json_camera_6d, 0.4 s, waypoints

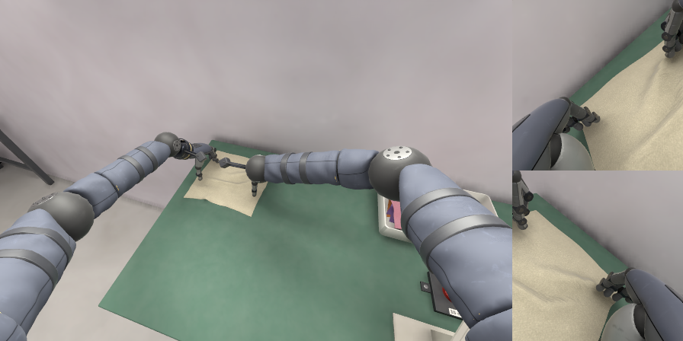R 5 40 811, -6 64 77, 21 -74 63, 86, tips 15 -3 125, 21 98 125, 4 98 125, -13 98 122, -28 98 105. L -179 -10 856, 7 67 74, -47 68 -57, 85, tips 15 4 124, 21 -95 127, 4 -97 125, -12 -98 122, -28 -98 106. Base. Head 0 48. Camera 661, 0 -67 -74
{"right": {"position": [0.005, 0.040, 0.811], "rotation": [-0.976, -0.199, 0.091, 0.211, -0.744, 0.635], "gripper": 0.086, "thumb": [0.015, -0.003, 0.125], "index": [0.021, 0.098, 0.125], "middle": [0.004, 0.098, 0.125], "ring": [-0.013, 0.098, 0.122], "little": [-0.028, 0.098, 0.105]}, "left": {"position": [-0.179, -0.010, 0.856], "rotation": [0.879, 0.308, -0.363, -0.471, 0.676, -0.566], "gripper": 0.085, "thumb": [0.015, 0.004, 0.124], "index": [0.021, -0.095, 0.127], "middle": [0.004, -0.097, 0.125], "ring": [-0.012, -0.098, 0.122], "little": [-0.028, -0.098, 0.106]}, "base": [0.000, 0.000, 0.000], "head": [0.000, 0.839]}

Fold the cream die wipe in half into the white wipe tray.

{"right": {"position": [0.004, 0.044, 0.816], "rotation": [-0.976, -0.199, 0.091, 0.211, -0.743, 0.635], "gripper": 0.083, "thumb": [0.015, -0.002, 0.124], "index": [0.021, 0.095, 0.125], "middle": [0.004, 0.096, 0.125], "ring": [-0.013, 0.096, 0.122], "little": [-0.028, 0.097, 0.106]}, "left": {"position": [-0.178, -0.008, 0.858], "rotation": [0.879, 0.308, -0.363, -0.471, 0.676, -0.567], "gripper": 0.083, "thumb": [0.015, 0.002, 0.125], "index": [0.021, -0.100, 0.125], "middle": [0.004, -0.096, 0.125], "ring": [-0.012, -0.096, 0.122], "little": [-0.028, -0.097, 0.106]}, "base": [0.000, 0.000, 0.001], "head": [0.006, 0.837]}
